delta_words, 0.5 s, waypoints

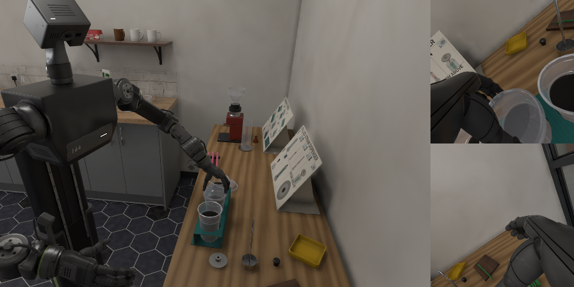R -198 486 428, 69 34 64, 69 -1 -73, 81, tips 13 -20 99, 18 98 99, 3 99 101, -10 99 97, -24 96 80. L 16 654 917, -1 100 -8, -99 0 11, 75, tips 12 6 104, 18 -82 105, 3 -82 105, -11 -77 102, -23 -77 90. Base. Camera 808, 1 43 90, 100 -2 0

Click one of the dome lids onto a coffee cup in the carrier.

R right 1 down 2 near 3 tipnear 1 cw 1t500501501i500499501m501498501r500499501l500499501 L left 1 down 1 away 1 close 15t499484502i500509501m500505500r501502500l500500500 B500500500
